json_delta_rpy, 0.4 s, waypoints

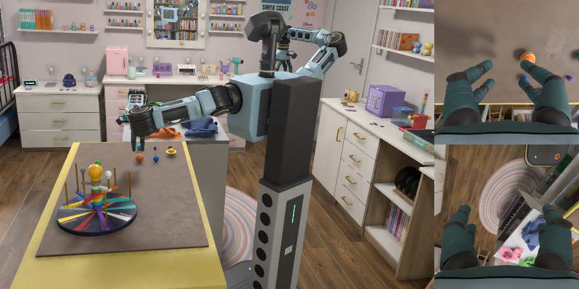R 354 -442 371, 0 0 -100, 0 100 0, 112, tips 19 -66 131, 19 66 131, -19 66 131, -19 -66 131. L 446 350 113, -2 -1 -100, 84 -54 -1, 43, tips 19 30 131, 19 -30 131, -19 -30 131, -19 30 131. Base. Camera -1008 1180 766, 70 -62 -36, -65 -76 5

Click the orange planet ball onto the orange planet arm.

{"right": {"position": {"x": -0.3, "y": 0.0, "z": 0.0}, "index": {"index_x": 0.0, "index_y": -0.1, "index_z": 0.0}, "middle": {"middle_x": 0.0, "middle_y": -0.1, "middle_z": 0.0}}, "left": {"position": {"x": 32.9, "y": -42.7, "z": -32.2}, "rotation": {"roll": 0.2, "pitch": -1.1, "yaw": -8.3}, "thumb": {"thumb_x": 0.0, "thumb_y": 0.2, "thumb_z": 0.0}, "index": {"index_x": 0.0, "index_y": -0.8, "index_z": 0.0}, "middle": {"middle_x": 0.0, "middle_y": -0.4, "middle_z": 0.0}, "ring": {"ring_x": 0.0, "ring_y": 0.8, "ring_z": 0.0}}, "base": {"forward": 0.1, "left": -0.1, "turn_left": 0.0}}
